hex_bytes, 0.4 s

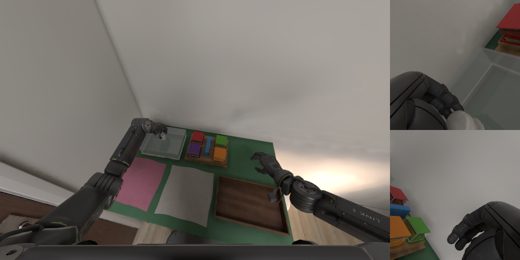R 266 531 266, -14 88 46, -26 -48 84, 29, tips 13 19 104, 17 60 105, 4 60 105, -11 60 102, -23 63 92. L -196 618 500, 0 100 0, -44 0 -90, 27, tips 12 -18 104, 18 -58 105, 3 -58 106, -11 -50 103, -23 -52 92. Base. Head 0 49. Camera 720, 0 75 66, 100 0 0

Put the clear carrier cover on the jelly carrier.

7FF804805800800800A2C8008008008008008008008008008008008008008008008D47B4454800800800D6E800800800800800800800800800800800800800800800800800800800800
